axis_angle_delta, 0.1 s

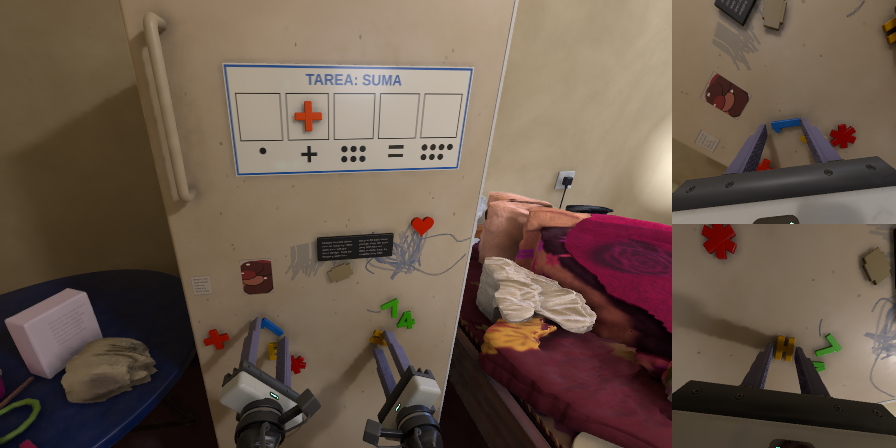R 675 -123 703, 99 12 0, 5 -40 91, 40. L 643 119 768, 99 11 0, 8 -67 -74, 63. Base. Head -2 22. Camera 163 -3 1200, 93 -2 -37, -3 -100 0

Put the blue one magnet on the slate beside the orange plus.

right position: 0.0 0.0 0.0; rotation: -0.40 0.76 -0.51 0.1
left position: 0.3 -0.2 -0.1; rotation: -0.28 0.60 -0.75 0.2
base: 0.0 0.0 0.0
